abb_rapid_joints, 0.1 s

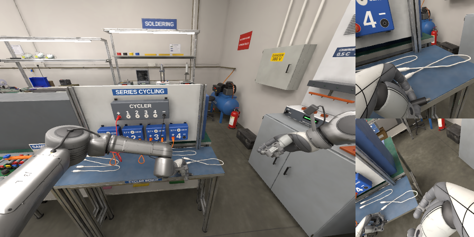R joints 97 117 -103 119 -58 43 -118, 468 -348 1027, 5 81 -58, 76 -41 -50, 10, tips 17 32 122, 18 70 124, 7 47 81, -11 43 71. L joints 85 32 -94 95 -138 40 -71, 600 -101 762, -6 -46 -89, -99 14 0, 0, tips 18 -41 122, 19 -64 122, 7 -47 78, -11 -43 69. Torso joints 610. Base. Camera 146 -10 1340, 90 -7 -44, -8 -100 0
T_ROB_R: MoveAbsJ [97.0,117.4,-103.5,119.2,-57.5,43.4,-117.6], vmax, fine, tool0;
T_ROB_R: g_MoveTo 10.4;
T_ROB_R: Set_thumb [16.6,31.9,122.3];
T_ROB_R: Set_index [18.2,70.1,123.6];
T_ROB_R: Set_middle [6.7,46.8,80.6];
T_ROB_R: Set_ring [-10.7,43.5,71.1];
T_ROB_L: MoveAbsJ [84.8,32.4,-93.9,95.3,-137.8,40.1,-70.6], vmax, fine, tool0;
T_ROB_L: g_MoveTo 0.0;
T_ROB_L: Set_thumb [18.1,-40.8,121.9];
T_ROB_L: Set_index [18.9,-64.3,121.9];
T_ROB_L: Set_middle [6.9,-46.8,77.7];
T_ROB_L: Set_ring [-10.9,-43.5,69.1];
Set_torso [610.0];
Set_base [0.0,0.0,0.0];

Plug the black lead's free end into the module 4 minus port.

T_ROB_R: g_MoveTo 10.1;
T_ROB_R: Set_thumb [16.4,31.8,122.4];
T_ROB_R: Set_middle [7.1,47.4,80.3];
T_ROB_R: Set_ring [-10.7,43.5,71.0];
T_ROB_L: MoveAbsJ [84.8,32.4,-94.0,95.2,-137.5,40.0,-70.7], vmax, fine, tool0;
T_ROB_L: Set_thumb [19.9,-60.6,112.9];
T_ROB_L: Set_index [22.7,-46.7,113.0];
T_ROB_L: Set_middle [6.9,-46.8,75.4];
T_ROB_L: Set_ring [-10.9,-43.5,66.1];
Set_base [0.0,-0.1,0.0];
